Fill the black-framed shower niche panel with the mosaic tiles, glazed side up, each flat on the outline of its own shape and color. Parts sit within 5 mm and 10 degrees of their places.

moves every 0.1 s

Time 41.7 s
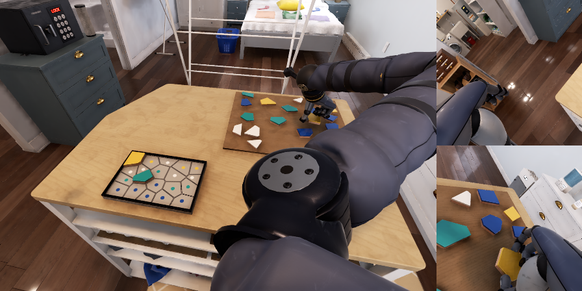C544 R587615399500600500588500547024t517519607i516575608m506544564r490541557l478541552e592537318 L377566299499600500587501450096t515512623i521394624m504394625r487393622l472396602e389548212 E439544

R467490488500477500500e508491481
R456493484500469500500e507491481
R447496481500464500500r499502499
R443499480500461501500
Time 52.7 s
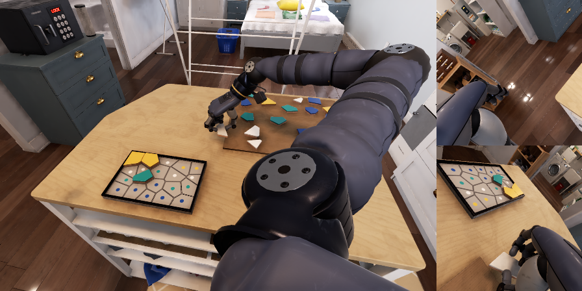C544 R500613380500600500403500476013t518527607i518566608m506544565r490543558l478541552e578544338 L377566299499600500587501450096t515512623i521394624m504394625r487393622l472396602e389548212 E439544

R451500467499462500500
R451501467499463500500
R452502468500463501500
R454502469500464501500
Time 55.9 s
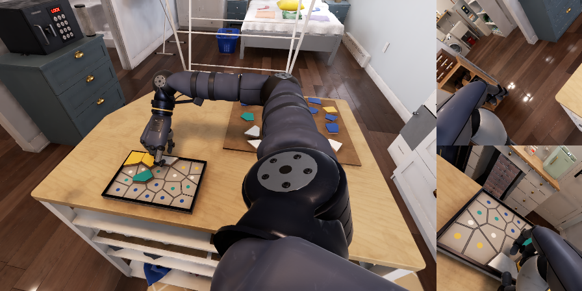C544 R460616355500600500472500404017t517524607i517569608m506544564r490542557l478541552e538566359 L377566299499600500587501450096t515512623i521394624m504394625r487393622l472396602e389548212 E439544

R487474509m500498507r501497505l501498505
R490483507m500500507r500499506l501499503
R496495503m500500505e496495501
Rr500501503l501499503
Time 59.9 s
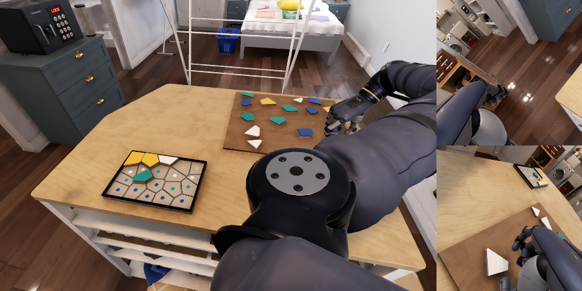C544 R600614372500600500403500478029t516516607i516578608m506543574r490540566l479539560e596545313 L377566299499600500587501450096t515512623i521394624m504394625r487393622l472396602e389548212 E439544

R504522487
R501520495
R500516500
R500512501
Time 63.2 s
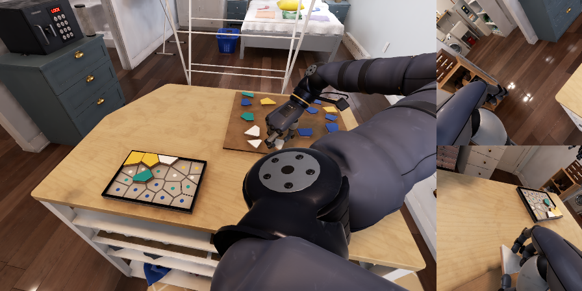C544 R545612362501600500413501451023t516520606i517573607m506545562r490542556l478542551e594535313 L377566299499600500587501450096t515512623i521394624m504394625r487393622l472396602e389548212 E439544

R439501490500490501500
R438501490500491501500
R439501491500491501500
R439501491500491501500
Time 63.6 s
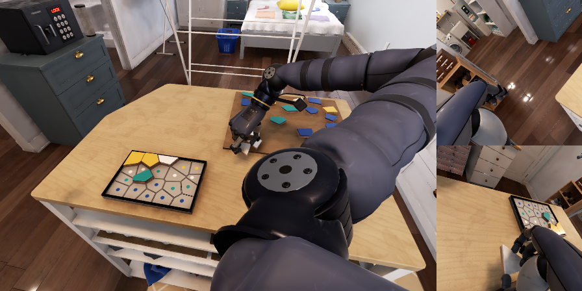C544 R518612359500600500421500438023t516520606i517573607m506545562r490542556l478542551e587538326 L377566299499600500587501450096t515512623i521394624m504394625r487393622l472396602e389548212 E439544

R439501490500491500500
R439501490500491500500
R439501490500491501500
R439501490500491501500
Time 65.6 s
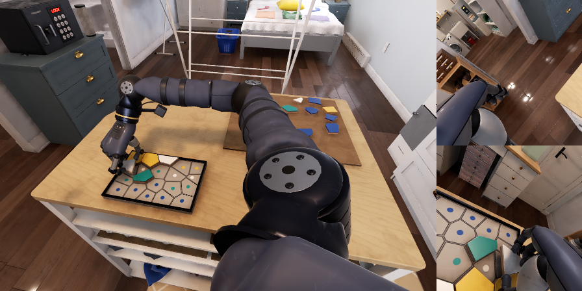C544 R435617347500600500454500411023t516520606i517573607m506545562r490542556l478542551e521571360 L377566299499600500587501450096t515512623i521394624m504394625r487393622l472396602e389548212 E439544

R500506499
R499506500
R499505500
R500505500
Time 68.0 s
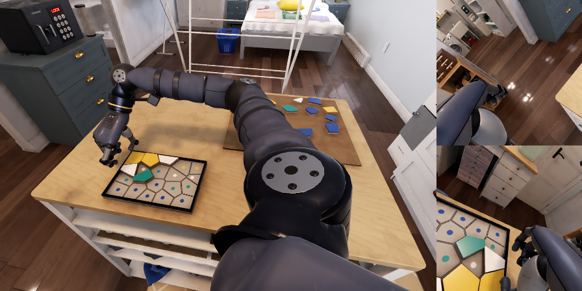C544 R433610350500600500453500412028t516517607i516578608m506543574r490540565l479538559e517570360 L378566299499600500587501450096t515512623i521394624m504394625r487393622l472396602e389548212 E439544

R522501507500502500500
R532500509500503500500
R543500513500505500500
R551500515500506500500
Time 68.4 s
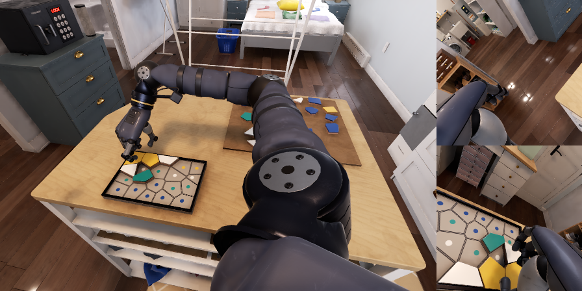C544 R448610354500600500448500415028t516517607i516578608m506543574r490540566l479539559e531568360 L377566299499600500587501450096t515512623i521394624m504394625r487393622l472396602e389548212 E439544

R555500516500506500500
R555500516500505500500
R554500516500506499500
R554500516499506499500
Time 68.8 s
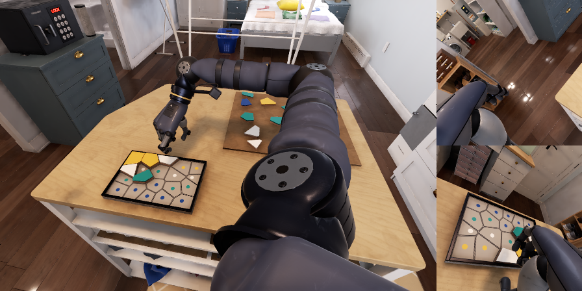C544 R472609361500600500441500419028t516517607i516578608m506543574r490540566l479539559e553559355 L377566299499600500587501450096t515512623i521394624m504394625r487393622l472396602e389548212 E439544

R554501517499506500500
R555501517500506500500
R555501516500505500500e535481477
R554500516500505499500e529484478
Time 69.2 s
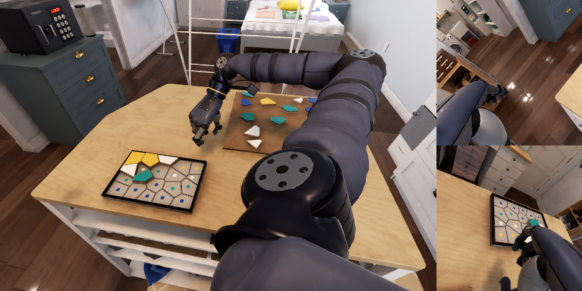C544 R496609368499600500434500425028t516517607i516578608m506543574r490540566l479539559e570549345 L377566299499600500587501450096t515512623i521394624m504394625r487393622l472396602e389548212 E439544

R554500517500506499500
R554502516500506499500
R552502515500505500500
R548502515500505500500
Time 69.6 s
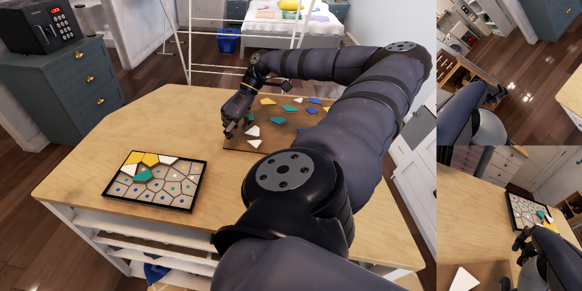C544 R519609374499600500428500431028t516517607i516578608m506543574r490540566l479539559e580542336 L377566299499600500587501450096t515512623i521394624m504394625r487393622l472396602e389548212 E439544

R540503513500504500500
R530504509500503499500
R518505505500502499500
R509505503
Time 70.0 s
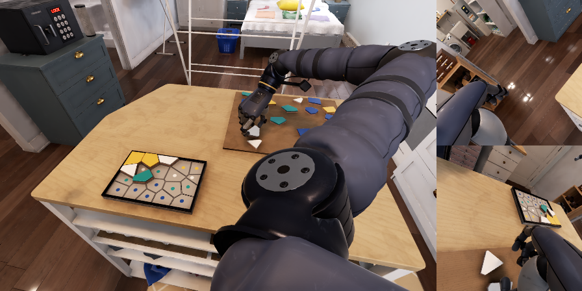C544 R530611377500600500425500434028t516517607i516578608m506543574r490540566l479539559e583541332 L377566299499600500587501450096t515512623i521394624m504394625r487393622l472396602e389548212 E439544

hold
hold
hold
hold
R505512492
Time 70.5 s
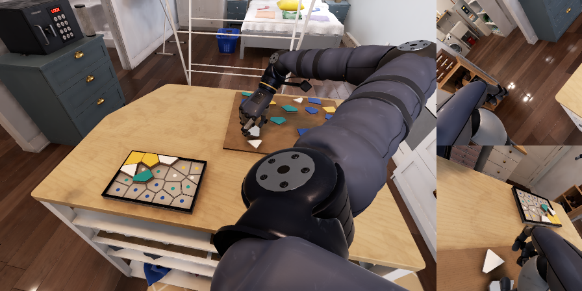C544 R531612377500600500425500434028t516517607i516578608m506543574r490540566l479539559e583541332 L377566299499600500587501450096t515512623i521394624m504394625r487393622l472396602e389548212 E439544

R510521486
R508522489
R503519496
R500514500
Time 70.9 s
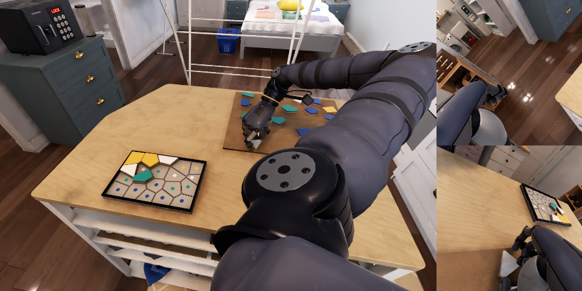C544 R533620374500600500425500434028t516517607i516578608m506543574r490540566l479539559e584541331 L377566299499600500587501450096t515512623i521394624m504394625r487393622l472396602e389548212 E439544

R499509501
R500505500
hold
hold
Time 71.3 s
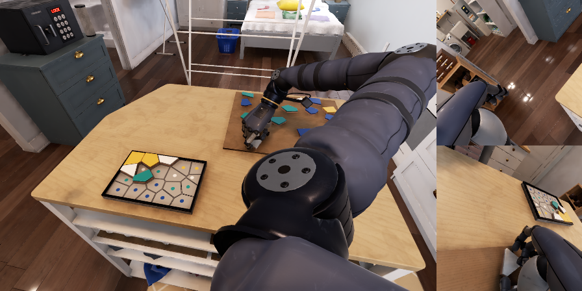C544 R533622374500600500425500434028t516517607i516578608m506543574r490540566l479539559e583541332 L377566299499600500587501450096t515512623i521394624m504394625r487393622l472396602e389548212 E439544

Rt500504500i500496500
Rt501505500i500495500
Ri500495500
Rt501503500i501495500
Rt500498500i500499500
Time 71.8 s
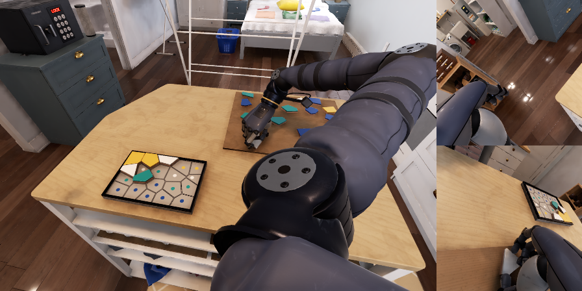C544 R533622374500600500425500434022t517521607i517572608m506543574r490540566l479539559e583541332 L377566299499600500587501450096t515512623i521394624m504394625r487393622l472396602e389548212 E439544

Rt499501499i500498499m500500499r500500499
Ri500497499m500500497r500500497l500500498
Rt500503499i501496499
Rt501504499i501495499m500500497r500500497l500500497
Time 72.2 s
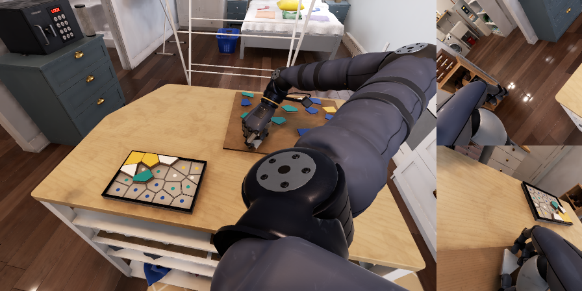C544 R533622374500600500425500434021t516521606i517571607m506543571r490540563l479539558e583541332 L377566299499600500587501450096t515512623i521394624m504394625r487393622l472396602e389548212 E439544

Rm500500497
Rr500501498l500501498
Rt500504499i500495499m500500498r500501498
Rt500505499i500494499m500501498r500501498l500501498
R500501500
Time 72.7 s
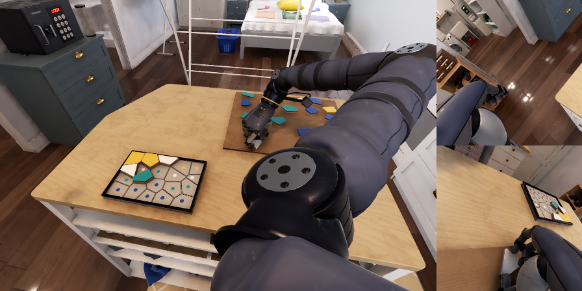C544 R533621374500600500425500434021t516521607i517571608m506544568r490541560l478540555e583541332 L377566299499600500587501450096t515512623i521394624m504394625r487393622l472396602e389548212 E439544

R500495500t501506499i501493498m500500497r500501498l500501498
R499488500t501508498i502491497m500500497r500501497l500501498
R494485498500498500500
R488486496500495500500
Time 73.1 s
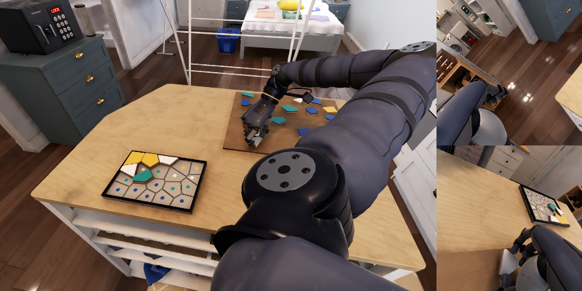C544 R532617373500600500426500433021t517521607i517571608m506544564r490542557l478541552e584541331 L377566299499600500587501450096t515512623i521394624m504394625r487393622l472396602e389548212 E439544

R478489493500490500500t500509497m500501498r499501499l500500499
R467492490500484500500
R456495487499479500500
R448498484499475500500
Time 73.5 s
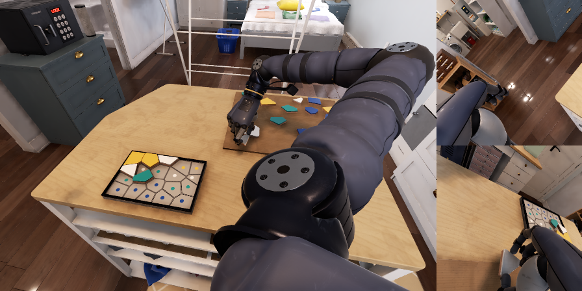C544 R519613370500600500443500418022t517521607i517571608m506545563r490543557l478541551e579543337 L377566299499600500587501450096t515512623i521394624m504394625r487393622l472396602e389548212 E439544

R444500483500473500500
R443501482500473500500
R443500483500473500500
R443500483500473500500
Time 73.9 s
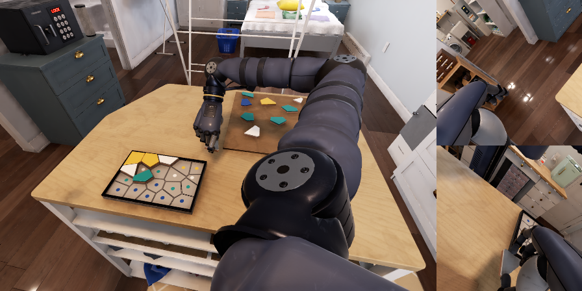C544 R494612363500600500480500402022t517521607i517571608m506545563r490543557l478541551e562554351 L377566299499600500587501450096t515512623i521394624m504394625r487393622l472396602e389548212 E439544

R444501483500473500500
R444501482500473500500
R444501482500473501500
R444501483500474501500e431516507
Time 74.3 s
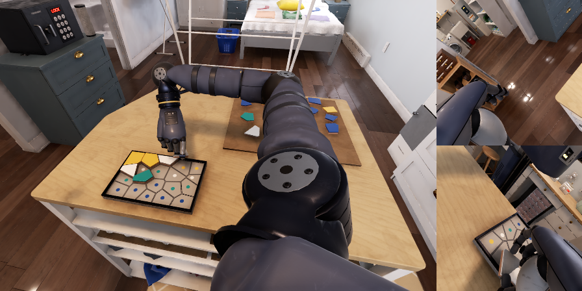C544 R470612356500600499521499402022t517521607i517571608m506545563r490543557l478541551e535566359 L377566299499600500587501450096t515512623i521394624m504394625r487393622l472396602e389548212 E439544

R446502483501475500500e432506502
R449502484501476500500e435494498
R459503487500480500500e447486496
R469503490500485500500e461486494
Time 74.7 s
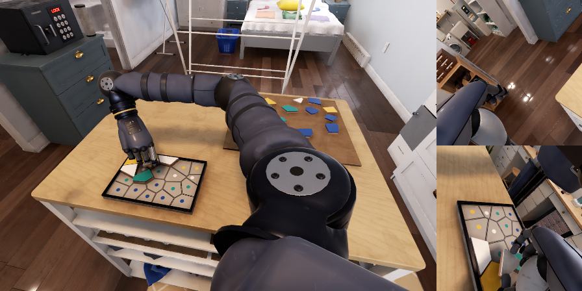C544 R448613350501600499553499415022t517521607i517571608m506545563r490543557l478541551e508566360 L378566299499600500587501450096t515512623i521394624m504394625r487393622l472396602e389548212 E439544

R482503494501491501500e476490496
R491504497500495501500e489491498
R497506500e495493500
R499507500e500496500
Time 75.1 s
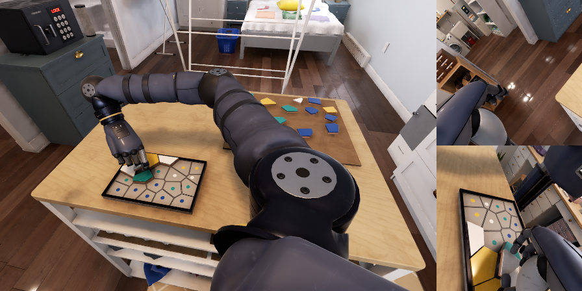C544 R443614348500600499561499421022t517521607i517571608m506545563r490543557l478541551e501562358 L377566299499600500587501450096t515512623i521394624m504394625r487393622l472396602e389548212 E439544

R500505500e502499500
Re502498500
R501502499
R500501499501500500500
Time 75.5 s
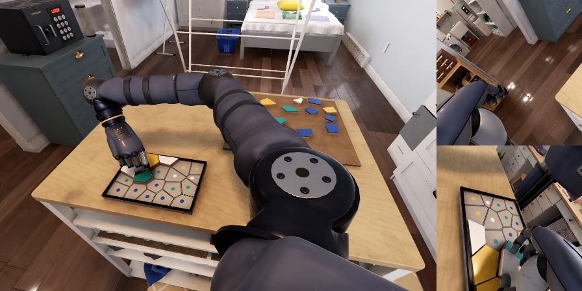C544 R443616348500600499561500420022t517521607i517571608m506545563r490543557l478541551e501563358 L377567299499600500587501450096t515512623i521394624m504394625r487393622l472396602e389548212 E439544

R500501500
hold
hold
R500503500
R500505499500501500500
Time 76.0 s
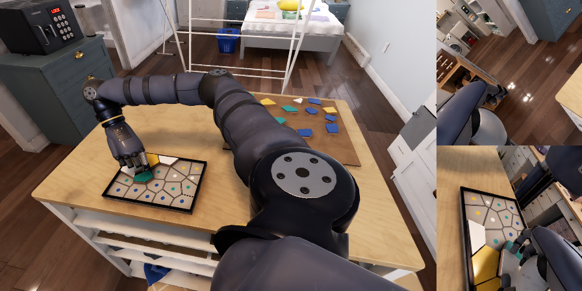C544 R443617348500600500561500420022t517521607i517571608m506545563r490543557l478541551e501564358 L377567299499600500587501450096t515512623i521394624m504394625r487393622l472396602e389548212 E439544

R500506499
R500506500
R500506500
R499505499
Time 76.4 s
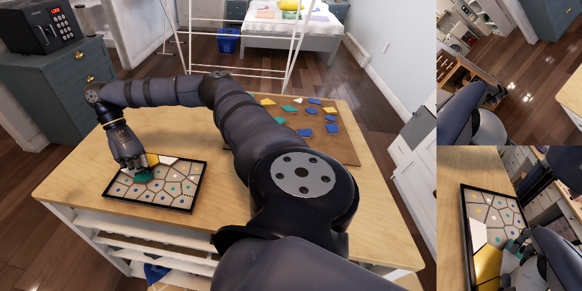C544 R443619348500600500560500420022t517521607i517571608m506545563r490543557l478541551e501564358 L377567299499600500587501450096t515512623i521394624m504394625r487393622l472396602e389548212 E439544

R499505499t502509498i501491497r500500499
R500505499t501506498i500493497
R500503500t500502499i500498499
Rt499499500i500501500r500500501
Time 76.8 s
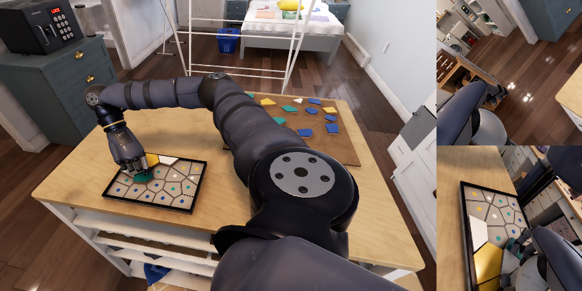C544 R442620348500600500560500420022t517521607i517571608m506545563r490543556l478541551e501565358 L377567299499600500587501450096t515512623i521394624m504394625r487393622l472396602e389548212 E439544

Rt499498500i500502500
Rt499497500i500503500
Rt500499500
R500500500
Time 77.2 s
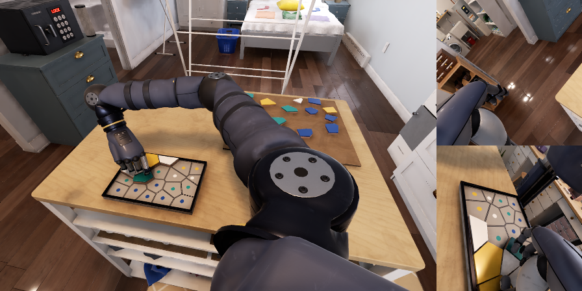C544 R442620348500600500560500420025t516519607i517573608m506545563r490543557l478541551e501565358 L377567299499600500587501450096t515512623i521394624m504394625r487393622l472396602e389548212 E439544

R500495500
R499487499i500501500m500499502r500499501l500500501
R493480495m500499506r500498504e494485500
R488477492m500498507r500500504l501498505e489480498
